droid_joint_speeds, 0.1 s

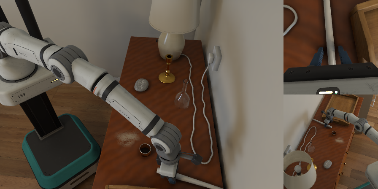R joints -18 77 36 4 55 -18, 817 253 19, 18 11 -98, 56 -83 1, 42. Torso joints 567. Camera 990 -33 775, -53 43 -73, 63 78 0

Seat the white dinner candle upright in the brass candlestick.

[0.00, -0.01, 0.03, 0.00, -0.02, 0.00, 0.64, -0.001]
